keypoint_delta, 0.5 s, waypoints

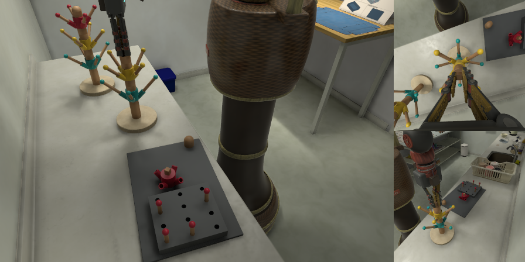R -251 385 884, -2 100 -1, 14 -1 -99, 14. Base. Camera 697, 0 65 76, 100 1 0

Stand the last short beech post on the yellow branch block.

R501511501502500510505499490 B500500500
